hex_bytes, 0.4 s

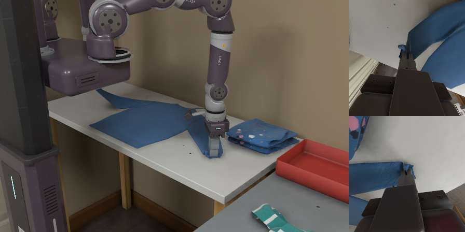R 131 609 1146, -1 100 -1, 13 -1 -99, 4. L -353 501 1600, -3 100 1, 90 4 -43, 4. Base. Camera 624, 0 38 92, 100 0 0

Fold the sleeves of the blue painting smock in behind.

802805801800800800F456E5AD164486F835A6BF46800800800
